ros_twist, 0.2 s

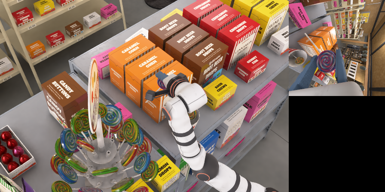R 447 -483 453, 41 -78 -46, 45 -27 85, 56. Camera 488 274 1282, 1 -63 -78, -100 -4 2

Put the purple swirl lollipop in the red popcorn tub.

twist: {linear: {x: -0.090, y: -0.134, z: -0.163}, angular: {x: 0.36, y: 0.36, z: -0.50}}
gripper: {position: 0.047}
